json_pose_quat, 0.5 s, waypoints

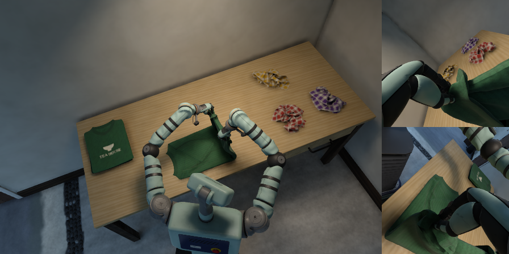R 530 -52 1047, 9 -15 -98, -35 92 -17, 0, tips 12 28 105, 17 39 104, 6 40 105. L 699 44 1048, 19 -31 -93, -62 69 -36, 2, tips 10 -29 105, 18 -42 105, 4 -44 107. Base. Camera -174 -90 2394, 49 15 -86, 15 -98 -9
{"right": {"position": [0.530, -0.052, 1.047], "rotation": [0.028, -0.181, 0.979, -0.083], "gripper": 0.000, "thumb": [0.012, 0.028, 0.105], "index": [0.017, 0.039, 0.104], "middle": [0.006, 0.040, 0.105]}, "left": {"position": [0.699, 0.044, 1.048], "rotation": [0.035, -0.345, 0.920, -0.183], "gripper": 0.002, "thumb": [0.010, -0.029, 0.105], "index": [0.018, -0.042, 0.105], "middle": [0.004, -0.044, 0.107]}, "base": [0.000, 0.000, 0.000]}

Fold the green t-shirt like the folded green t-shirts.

{"right": {"position": [0.497, 0.010, 0.997], "rotation": [0.046, -0.180, 0.974, -0.128], "thumb": [0.017, 0.060, 0.089], "index": [0.015, 0.021, 0.094], "middle": [0.004, 0.030, 0.099]}, "left": {"position": [0.664, 0.107, 0.997], "rotation": [0.039, -0.341, 0.912, -0.224], "gripper": 0.000, "thumb": [0.017, -0.063, 0.088], "index": [0.015, -0.020, 0.093], "middle": [0.005, -0.030, 0.098]}}
